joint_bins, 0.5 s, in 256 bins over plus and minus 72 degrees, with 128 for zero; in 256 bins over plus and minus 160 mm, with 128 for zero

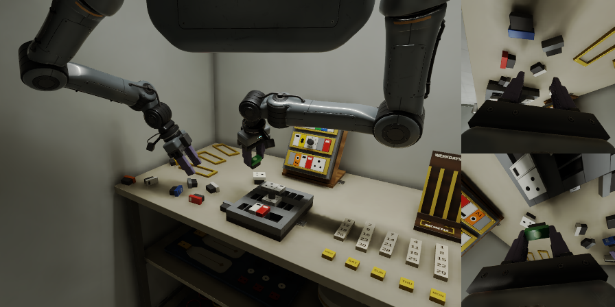R joints 16 17 -66 104 -3 -86 27, 377 11 132, 40 -1 -92, -62 73 -28, 44. L joints 22 54 -54 97 -52 -9 8, 379 215 93, 6 -50 -86, 98 -13 15, 55. Torso joints 595. Base. Camera -560 -12 500, 93 10 -35, 10 -99 -1

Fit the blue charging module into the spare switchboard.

123 120 135 121 166 99 178 92 136 123 117 123 108 90 143 148 128 128 128 128
